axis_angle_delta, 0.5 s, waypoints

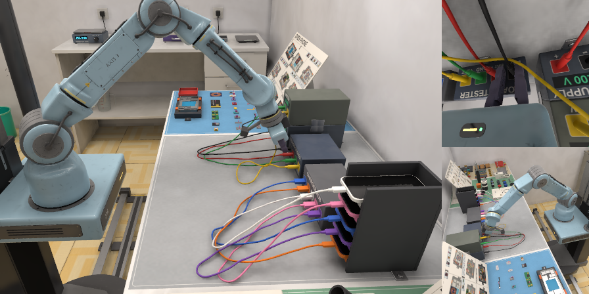R 688 125 41, 42 0 -91, 0 100 0, 17. Base. Camera 461 -761 532, 4 87 -48, 100 -4 0

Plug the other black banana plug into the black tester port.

position: -6.7 0.1 11.4; rotation: 0.01 -0.94 -0.35 0.1
base: 0.0 0.0 0.0
